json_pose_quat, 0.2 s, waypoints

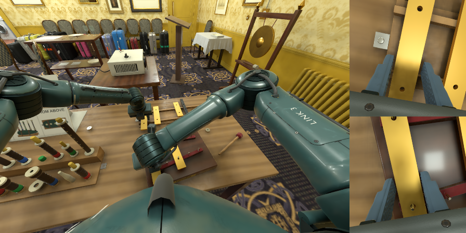R 330 60 66, 34 9 -94, 24 -97 -1, 37. L 603 134 35, 34 3 -94, 10 -99 1, 40. Base. Camera 112 -6 503, 73 -6 -69, -8 -100 0
{"right": {"position": [0.330, 0.060, 0.066], "rotation": [0.026, -0.977, -0.120, -0.176], "gripper": 0.037}, "left": {"position": [0.603, 0.134, 0.035], "rotation": [0.006, -0.983, -0.051, -0.175], "gripper": 0.040}, "base": [0.000, 0.000, 0.000]}

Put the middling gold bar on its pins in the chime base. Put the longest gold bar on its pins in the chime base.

{"right": {"gripper": 0.049}, "left": {"position": [0.603, 0.134, 0.036], "gripper": 0.000}}
